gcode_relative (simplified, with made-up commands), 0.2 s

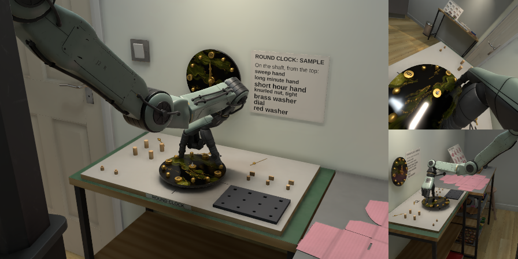R 637 -186 913, -1 -4 -100, 29 95 -4, 83, tips 19 -13 147, 21 126 148, 8 52 90, -13 48 80. Base. Camera -572 -467 1517, 90 22 -38, 23 -97 -2

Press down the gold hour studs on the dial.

G91 G1 X0.5 Y0.0 Z10.6 A0.0 B0.0 C0.0 S68.1
M100 (thumb) 0.4 1.0 0.0
M100 (base) 0.0 0.0 -0.1
